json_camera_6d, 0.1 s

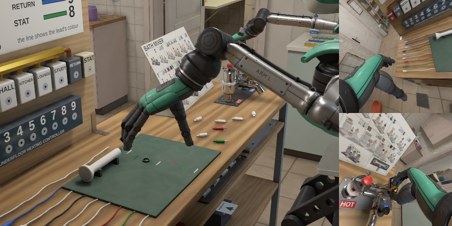R 285 -229 1913, 7 84 53, -70 -34 63, 23, tips 15 28 124, 24 65 125, 7 67 126, -9 42 57, -22 41 51. L -21 53 895, 0 93 37, 100 1 -1, 96, tips 15 12 123, 21 -106 124, 4 -106 125, -13 -107 122, -28 -104 102. Base. Camera 648, 0 -93 -36
{"right": {"position": [0.285, -0.229, 1.913], "rotation": [-0.712, 0.421, -0.562, -0.698, -0.339, 0.630], "gripper": 0.023, "thumb": [0.015, 0.028, 0.124], "index": [0.024, 0.065, 0.125], "middle": [0.007, 0.067, 0.126], "ring": [-0.009, 0.042, 0.057], "little": [-0.022, 0.041, 0.051]}, "left": {"position": [-0.021, 0.053, 0.895], "rotation": [0.011, -0.368, 0.930, 1.000, 0.006, -0.009], "gripper": 0.096, "thumb": [0.015, 0.012, 0.123], "index": [0.021, -0.106, 0.124], "middle": [0.004, -0.106, 0.125], "ring": [-0.013, -0.107, 0.122], "little": [-0.028, -0.104, 0.102]}, "base": [0.000, 0.000, 0.000]}

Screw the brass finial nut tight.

{"right": {"position": [0.287, -0.228, 1.914], "rotation": [-0.422, 0.486, -0.765, -0.906, -0.227, 0.356], "gripper": 0.026, "thumb": [0.015, 0.027, 0.124], "index": [0.024, 0.067, 0.125], "middle": [0.007, 0.069, 0.126], "ring": [-0.009, 0.042, 0.057], "little": [-0.021, 0.041, 0.051]}, "left": {"position": [-0.020, 0.053, 0.895], "rotation": [0.011, -0.368, 0.930, 1.000, 0.007, -0.009], "gripper": 0.096, "thumb": [0.015, 0.012, 0.123], "index": [0.021, -0.106, 0.124], "middle": [0.004, -0.106, 0.125], "ring": [-0.013, -0.107, 0.122], "little": [-0.028, -0.104, 0.102]}, "base": [0.000, 0.000, 0.000]}
